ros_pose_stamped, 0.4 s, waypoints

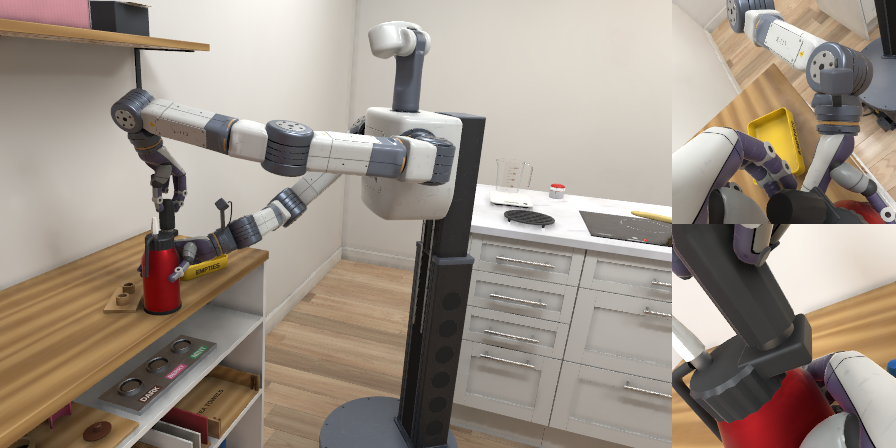R 670 155 89, 57 71 -41, 78 -62 0, 71, tips 15 7 124, 20 93 126, 4 93 126, -13 94 122, -28 92 108. L 652 114 234, 13 17 -98, 59 78 21, 28, tips 16 -26 124, 23 -69 125, 6 -69 124, -10 -40 64, -21 -39 57. Base. Camera 567 1256 546, -25 -92 -29, -97 25 6
right_pose: {position: {x: 0.6702, y: 0.1548, z: 0.0892}, orientation: {x: -0.756, y: -0.365, z: -0.489, w: 0.236}}
right_gripper: {position: 0.0706}
right_thumb: {thumb_x: 0.0148, thumb_y: 0.0071, thumb_z: 0.1245}
right_index: {index_x: 0.0205, index_y: 0.0925, index_z: 0.1259}
right_middle: {middle_x: 0.0036, middle_y: 0.0928, middle_z: 0.1255}
right_ring: {ring_x: -0.0128, ring_y: 0.0936, ring_z: 0.1218}
right_little: {little_x: -0.0280, little_y: 0.0918, little_z: 0.1082}
left_pose: {position: {x: 0.6519, y: 0.1138, z: 0.2342}, orientation: {x: 0.315, y: 0.943, z: 0.100, w: 0.034}}
left_gripper: {position: 0.0283}
left_thumb: {thumb_x: 0.0156, thumb_y: -0.0257, thumb_z: 0.1237}
left_index: {index_x: 0.0233, index_y: -0.0691, index_z: 0.1246}
left_middle: {middle_x: 0.0059, middle_y: -0.0689, middle_z: 0.1242}
left_ring: {ring_x: -0.0098, ring_y: -0.0399, ring_z: 0.0635}
left_little: {little_x: -0.0213, little_y: -0.0392, little_z: 0.0573}
base: {forward: 0.0000, left: 0.0000, turn_left: 0.000}

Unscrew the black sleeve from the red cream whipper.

right_pose: {position: {x: 0.6696, y: 0.1548, z: 0.0900}, orientation: {x: -0.756, y: -0.368, z: -0.488, w: 0.236}}
right_gripper: {position: 0.0559}
right_thumb: {thumb_x: 0.0167, thumb_y: 0.0510, thumb_z: 0.1145}
right_index: {index_x: 0.0215, index_y: 0.0785, index_z: 0.1270}
right_middle: {middle_x: 0.0046, middle_y: 0.0766, middle_z: 0.1233}
right_ring: {ring_x: -0.0127, ring_y: 0.0839, ring_z: 0.1224}
left_pose: {position: {x: 0.6508, y: 0.1130, z: 0.2349}, orientation: {x: -0.023, y: 0.994, z: 0.105, w: -0.001}}
left_gripper: {position: 0.0133}
left_thumb: {thumb_x: 0.0163, thumb_y: -0.0401, thumb_z: 0.1202}
left_index: {index_x: 0.0223, index_y: -0.0611, index_z: 0.1236}
left_middle: {middle_x: 0.0059, middle_y: -0.0610, middle_z: 0.1223}
left_ring: {ring_x: -0.0097, ring_y: -0.0398, ring_z: 0.0589}
left_little: {little_x: -0.0204, little_y: -0.0397, little_z: 0.0545}
base: {forward: 0.0002, left: 0.0000, turn_left: 0.000}
